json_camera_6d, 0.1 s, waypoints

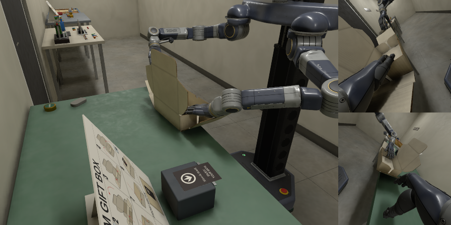R -53 -229 1354, 6 97 24, 12 23 -97, 87, tips 15 -2 126, 21 97 127, 4 102 125, -13 101 122, -28 101 104. L 142 53 1020, -5 77 64, 60 54 -59, 30, tips 56 -104 74, 27 -143 96, 5 -154 102, -18 -145 97, -40 -123 85. Base. Camera 1328, -2 -88 -48
{"right": {"position": [-0.053, -0.229, 1.354], "rotation": [0.991, -0.082, 0.105, 0.121, 0.228, -0.966], "gripper": 0.087, "thumb": [0.015, -0.002, 0.126], "index": [0.021, 0.097, 0.127], "middle": [0.004, 0.102, 0.125], "ring": [-0.013, 0.101, 0.122], "little": [-0.028, 0.101, 0.104]}, "left": {"position": [0.142, 0.053, 1.020], "rotation": [0.801, -0.350, 0.485, 0.596, 0.539, -0.595], "gripper": 0.030, "thumb": [0.056, -0.104, 0.074], "index": [0.027, -0.143, 0.096], "middle": [0.005, -0.154, 0.102], "ring": [-0.018, -0.145, 0.097], "little": [-0.040, -0.123, 0.085]}, "base": [0.000, 0.000, 0.000]}

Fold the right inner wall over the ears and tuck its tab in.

{"right": {"position": [-0.029, -0.202, 1.361], "rotation": [0.986, -0.097, 0.135, 0.128, -0.070, -0.989], "gripper": 0.080, "thumb": [0.015, 0.000, 0.125], "index": [0.021, 0.093, 0.126], "middle": [0.004, 0.095, 0.125], "ring": [-0.012, 0.094, 0.122], "little": [-0.028, 0.096, 0.107]}, "left": {"position": [0.143, 0.060, 1.023], "rotation": [0.806, -0.347, 0.480, 0.590, 0.534, -0.605], "gripper": 0.031, "thumb": [0.057, -0.102, 0.076], "index": [0.027, -0.143, 0.096], "middle": [0.005, -0.152, 0.103], "ring": [-0.018, -0.145, 0.097], "little": [-0.040, -0.122, 0.086]}, "base": [-0.001, 0.000, 0.000]}
